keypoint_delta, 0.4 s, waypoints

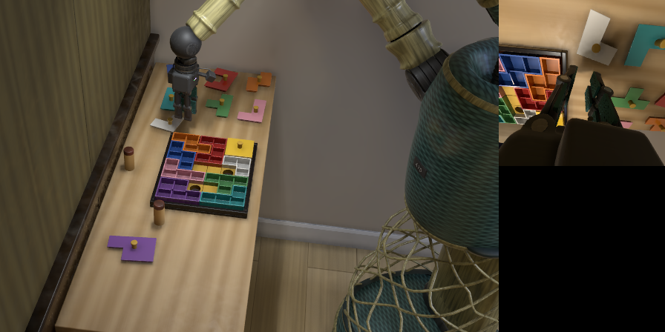R -102 1208 1635, 1 100 0, 30 0 95, 27. Camera 1291, 5 65 76, 100 -7 0

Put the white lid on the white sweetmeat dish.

R453523529495500501500500499
